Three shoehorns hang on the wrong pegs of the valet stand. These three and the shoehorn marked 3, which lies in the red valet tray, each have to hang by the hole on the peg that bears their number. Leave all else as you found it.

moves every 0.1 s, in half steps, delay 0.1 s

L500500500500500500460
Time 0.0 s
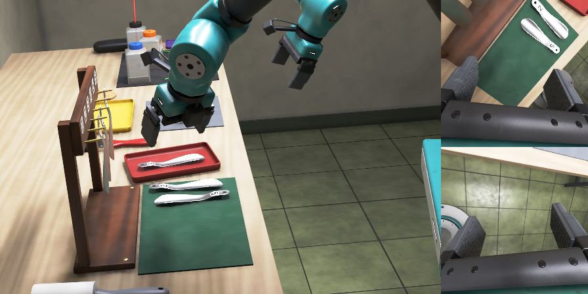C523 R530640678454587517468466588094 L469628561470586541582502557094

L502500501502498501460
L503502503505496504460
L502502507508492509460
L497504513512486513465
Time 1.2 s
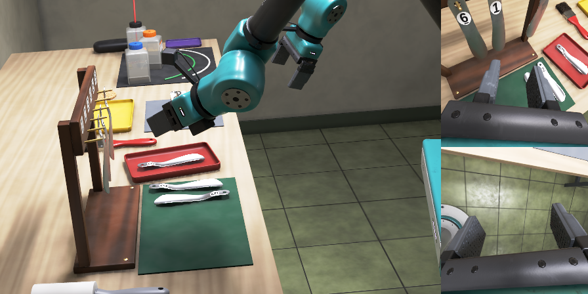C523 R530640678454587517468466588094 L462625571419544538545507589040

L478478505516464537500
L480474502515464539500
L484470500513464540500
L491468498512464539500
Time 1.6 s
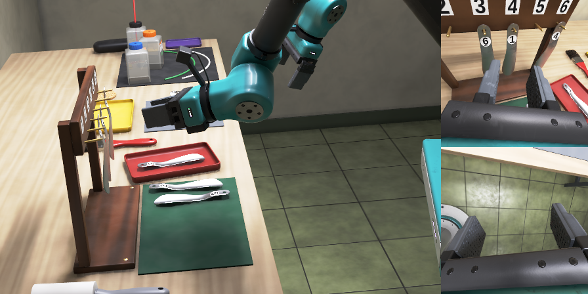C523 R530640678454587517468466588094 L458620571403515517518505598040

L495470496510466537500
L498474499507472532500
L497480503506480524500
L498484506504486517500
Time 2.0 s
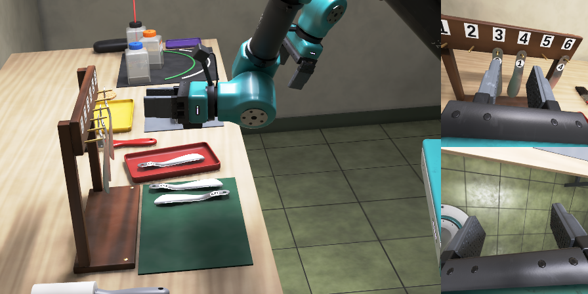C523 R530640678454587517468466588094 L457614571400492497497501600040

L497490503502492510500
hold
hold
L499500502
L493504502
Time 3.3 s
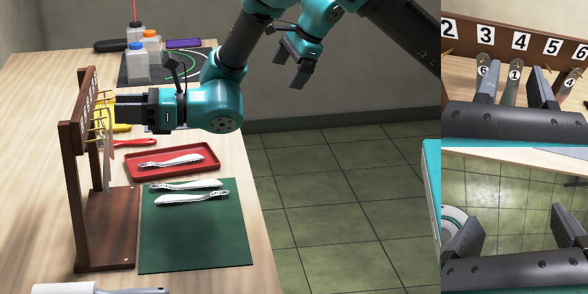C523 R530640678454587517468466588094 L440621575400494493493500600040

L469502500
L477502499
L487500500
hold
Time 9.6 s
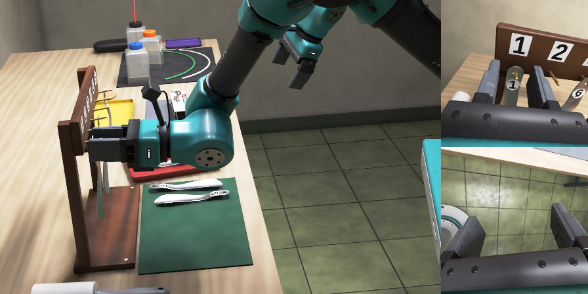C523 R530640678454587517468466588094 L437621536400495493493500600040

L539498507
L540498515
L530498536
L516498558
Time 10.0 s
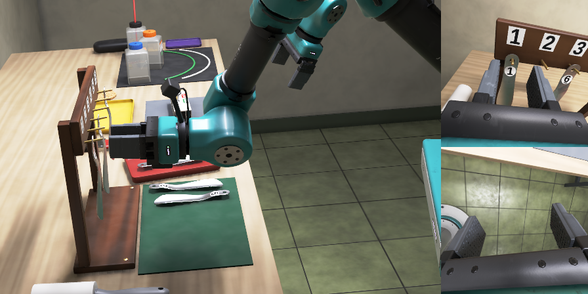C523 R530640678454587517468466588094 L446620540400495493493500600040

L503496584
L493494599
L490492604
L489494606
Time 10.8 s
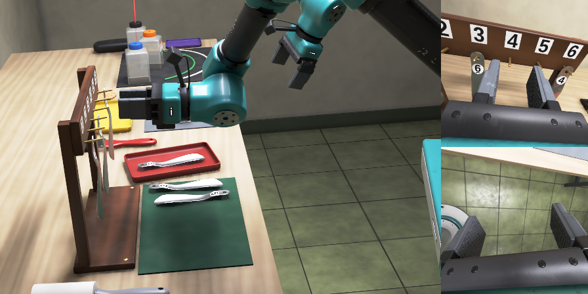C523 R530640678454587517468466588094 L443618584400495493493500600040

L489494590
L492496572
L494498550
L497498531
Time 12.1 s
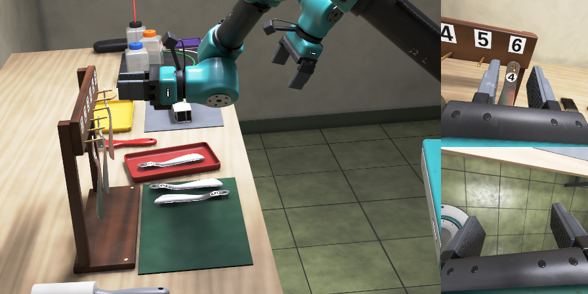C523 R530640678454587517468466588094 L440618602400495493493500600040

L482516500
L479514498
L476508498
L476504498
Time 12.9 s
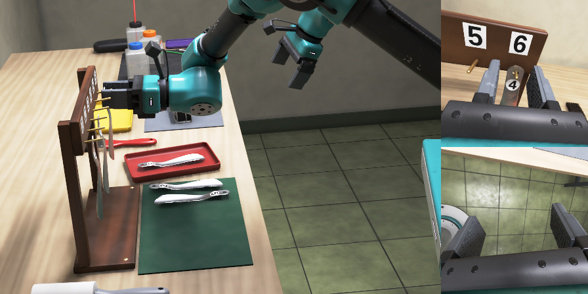C523 R530640678454587517468466588094 L432621601400495493493500600040

hold
L500500500502500501460
hold
hold
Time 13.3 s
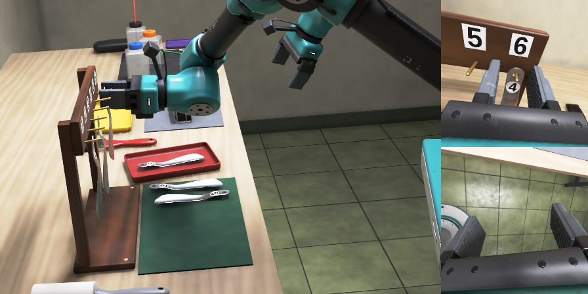C523 R530640678454587517468466588094 L431621601400494493493500600031

hold
hold
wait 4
L503500500
L503498500
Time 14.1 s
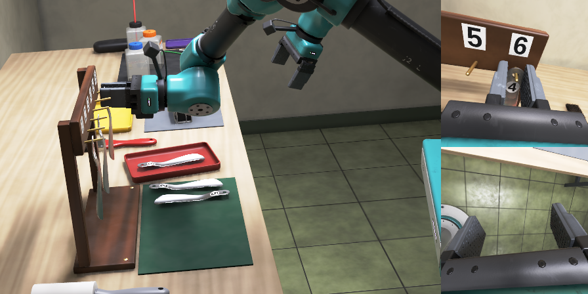C523 R530640678454587517468466588094 L431621601400494493493500600021

L506496500
L510496501
L517496501
L526496504
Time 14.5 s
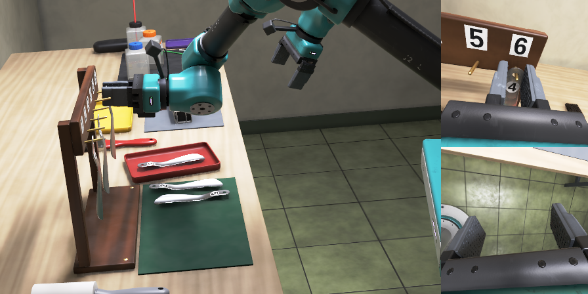C523 R530640678454587517468466588094 L433621601400495493493500600021

L533494502
L532494493
L527494481
L520498464
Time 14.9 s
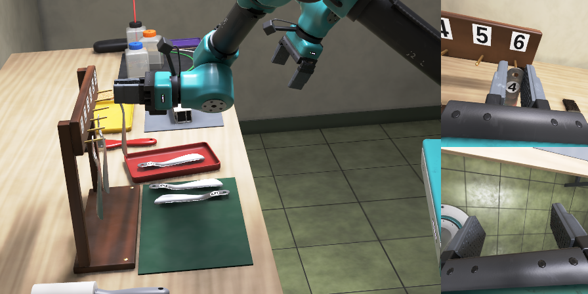C523 R530640678454587517468466588094 L440619600400494493493500600021

L513500448
L506500431
L499500423
L498500428
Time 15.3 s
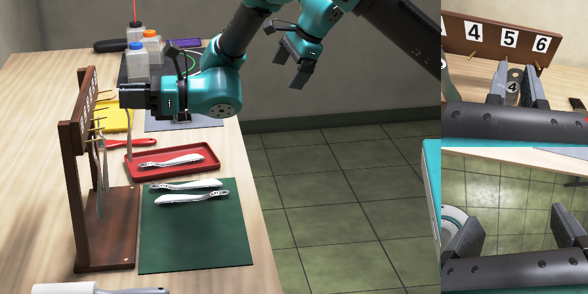C523 R530640678454587517468466588094 L442619588400494493493500600021

L498502443
L498502459
L498500475
L501500490
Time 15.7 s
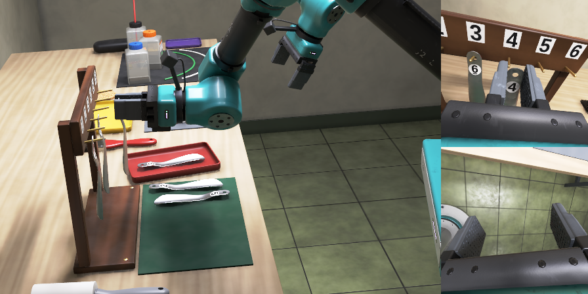C523 R530640678454587517468466588094 L442620577400494493493500600021

L501500496
hold
hold
L497500500
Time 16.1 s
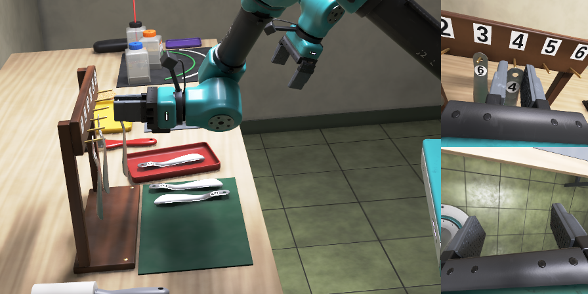C523 R530640678454587517468466588094 L442619576400494493493500600021

L494500500
L492500501
L488500498
L484502497
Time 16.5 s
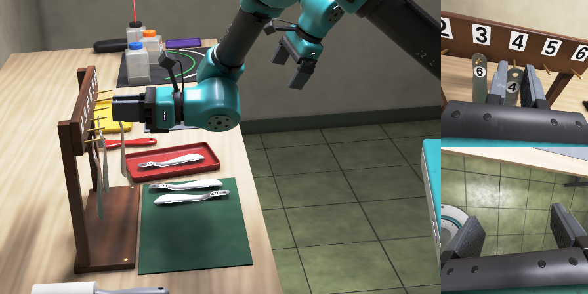C523 R530640678454587517468466588094 L441620576400494493493500600021

L483502499
L480502499
L480504499
L480504499
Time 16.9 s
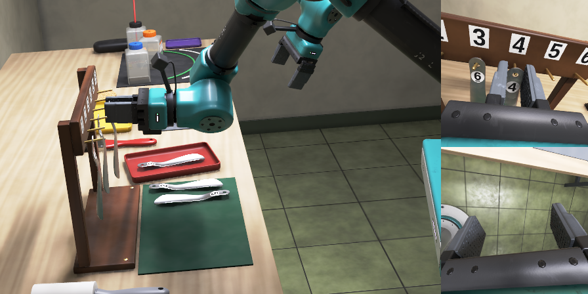C523 R530640678454587517468466588094 L436620575400494493493499600021

L484504500
L490502499
L494502500
hold
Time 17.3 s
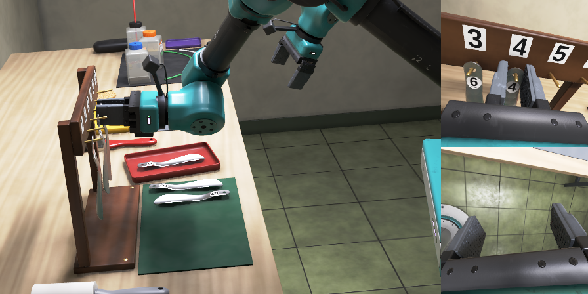C523 R530640678454587517468466588094 L433621575400494493493499600021

hold
hold
L500500500500500500519
hold
hold
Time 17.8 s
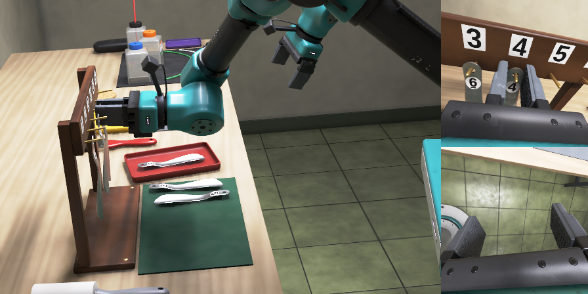C523 R530640678454587517468466588094 L433621575400494493493500600026

hold
hold
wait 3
L506500500
L510500501
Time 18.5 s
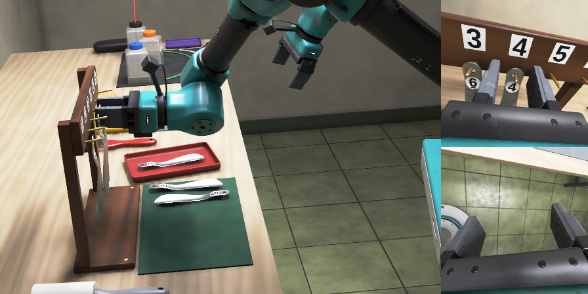C523 R530640678454587517468466588094 L433621575400494493493500600040

L520500501
L527500502
L536498501
L538500501
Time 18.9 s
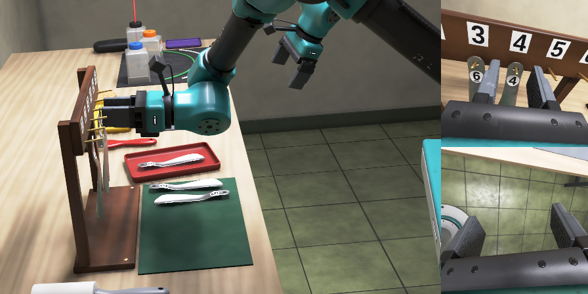C523 R530640678454587517468466588094 L438621575400494493493500600040

L535498493
L525494479
L514488465
L504488459
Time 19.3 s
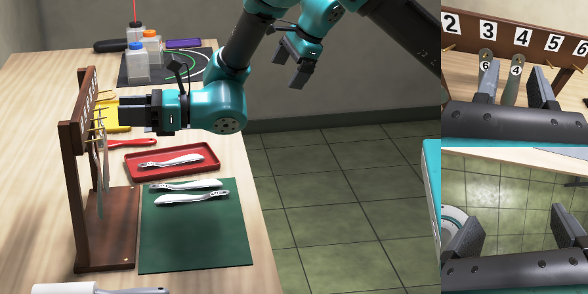C523 R530640678454587517468466588094 L445620573400494493493500600040

L499488457
L498490465
L498492475
L499496486
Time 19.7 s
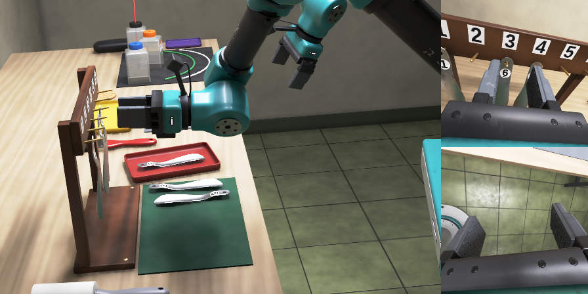C523 R530640678454587517468466588094 L445617564400494493493499600040

L500500494
hold
hold
hold
L497500500
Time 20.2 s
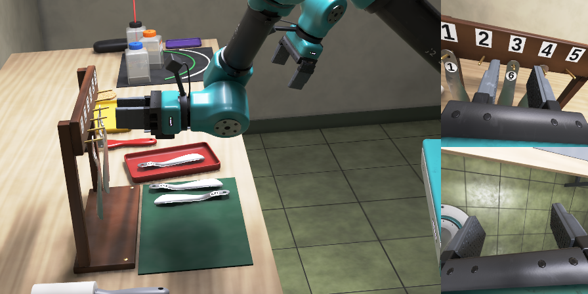C523 R530640678454587517468466588094 L445617563400494493493500600040

L494504500
L493508499
L488512498
L483514499
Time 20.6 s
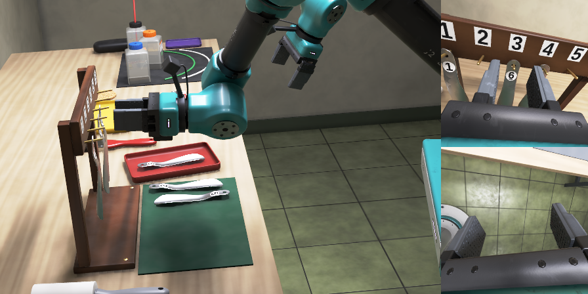C523 R530640678454587517468466588094 L443619563400494493493500600040

L480514499
L477510499
L476508498498500499500
L476502498
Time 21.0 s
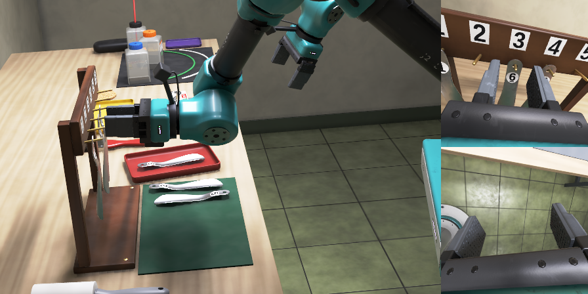C523 R530640678454587517468466588094 L438621562400495493493500600040

L477500499
L483500499
L490500499
hold
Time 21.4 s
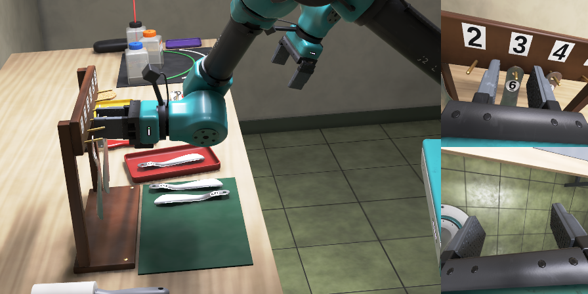C523 R530640678454587517468466588094 L434621562400495493493500600040

hold
L500500500500500500460
hold
hold
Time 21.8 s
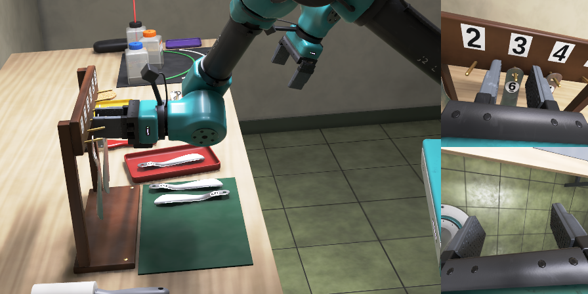C523 R530640678454587517468466588094 L434621562400495493493500600028

hold
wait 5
L501500498
L503498500
L506498500
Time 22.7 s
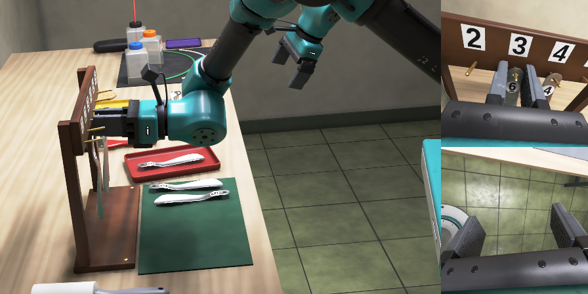C523 R530640678454587517468466588094 L434621562400495493493500600021

L513496500
L520494501
L529494503
L532494506
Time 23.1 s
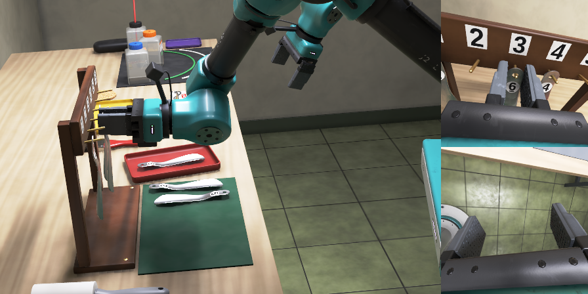C523 R530640678454587517468466588094 L438620562400495493493500600021

L531494516
L524496528
L512496544
L502498562
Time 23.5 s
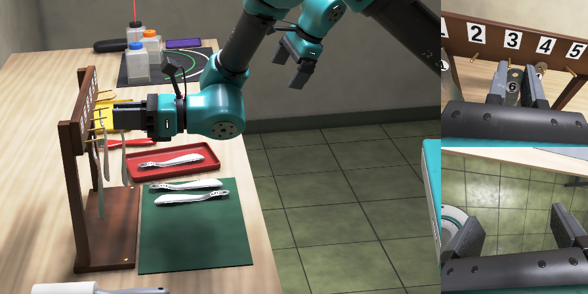C523 R530640678454587517468466588094 L444619567400495493493500600021

L494500579
L489500587
L486502591
L486500588
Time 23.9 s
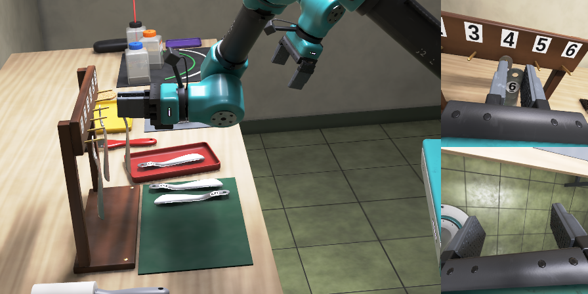C523 R530640678454587517468466588094 L442619584400495493493500600021

L488500576
L491500560
L494500542
L496500526
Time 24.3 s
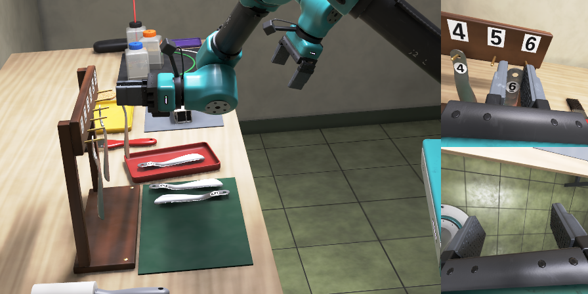C523 R530640678454587517468466588094 L440619600400495493493500600021

hold
L499500504
L500500500
hold
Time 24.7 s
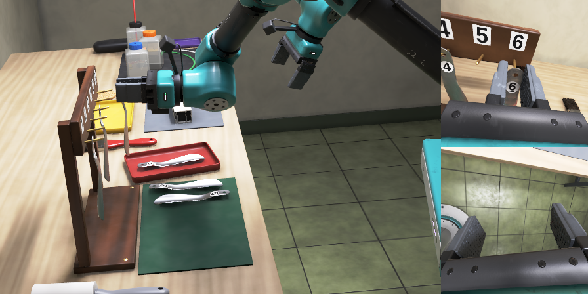C523 R530640678454587517468466588094 L440619602400495493493500600021

hold
L497500500
hold
L493500499
L490502499
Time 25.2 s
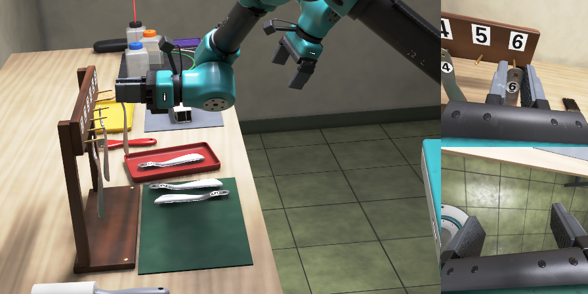C523 R530640678454587517468466588094 L439619602400495493493500600021

L486502498
L483502499
L481504497
L480504499
